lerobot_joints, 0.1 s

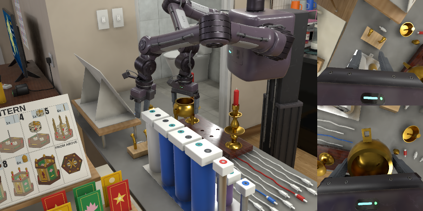R joints 117 5 -119 113 -56 14 -24, 366 12 174, 1 0 -100, 63 -78 1, 108. L joints 110 23 -118 87 -62 16 -70, 568 86 210, 12 -12 -98, -71 -71 0, 44. Torso joints 739. Base. Camera 665 1242 733, -13 -91 -39, -98 17 -5
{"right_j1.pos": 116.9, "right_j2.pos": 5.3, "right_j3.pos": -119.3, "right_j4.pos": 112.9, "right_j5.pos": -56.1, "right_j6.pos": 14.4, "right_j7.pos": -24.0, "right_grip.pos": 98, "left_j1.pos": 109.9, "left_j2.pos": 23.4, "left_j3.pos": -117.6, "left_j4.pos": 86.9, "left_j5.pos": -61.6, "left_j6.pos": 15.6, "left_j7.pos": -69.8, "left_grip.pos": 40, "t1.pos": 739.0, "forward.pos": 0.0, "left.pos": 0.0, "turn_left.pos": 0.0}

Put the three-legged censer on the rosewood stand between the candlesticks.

{"right_j1.pos": 117.2, "right_j2.pos": 3.7, "right_j3.pos": -118.9, "right_j4.pos": 113.5, "right_j5.pos": -55.4, "right_j6.pos": 14.4, "right_j7.pos": -29.5, "right_grip.pos": 89, "left_j1.pos": 109.8, "left_j2.pos": 23.4, "left_j3.pos": -117.6, "left_j4.pos": 86.9, "left_j5.pos": -61.4, "left_j6.pos": 15.5, "left_j7.pos": -69.7, "left_grip.pos": 40, "t1.pos": 740.6, "forward.pos": 0.0, "left.pos": -0.1, "turn_left.pos": 0.0}
